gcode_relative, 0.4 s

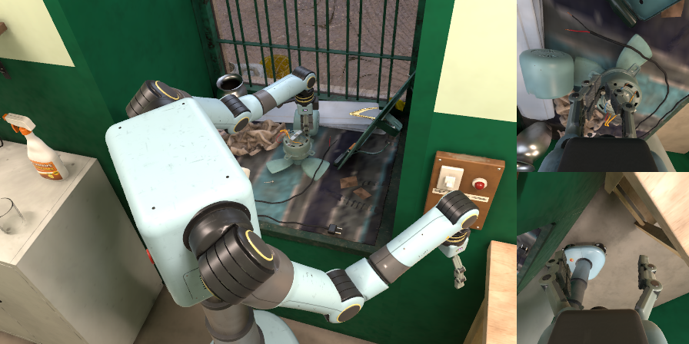R 517 -241 248, 0 0 -100, 0 -100 0, 104. L 536 486 136, 1 0 -100, -51 -86 0, 9. Camera -49 -677 1342, 21 65 -73, 90 -43 -12

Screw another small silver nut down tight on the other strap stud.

T2 G91 G1 X0.7 Y3.0 Z0.5 A0.1 B-0.2 C19.1 S15.8
